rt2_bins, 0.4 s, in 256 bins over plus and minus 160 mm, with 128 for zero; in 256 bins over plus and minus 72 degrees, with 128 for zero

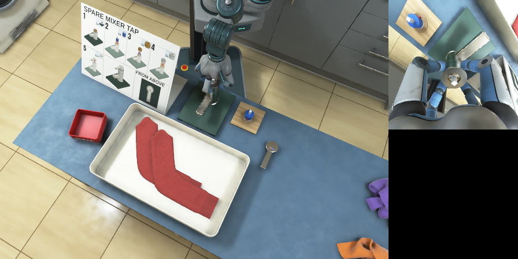R 474 -50 141, 0 0 -100, -50 -87 0, 47, tips 0 -33 156, 36 0 157, 0 33 157, -31 0 157. Base. Camera 1047 -144 1057, -39 1 -92, 4 100 0

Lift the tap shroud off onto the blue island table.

0 128 128 154 128 128 128 203 128 127 128 128 128 128 128 128 128 127 128 128 128 128 128
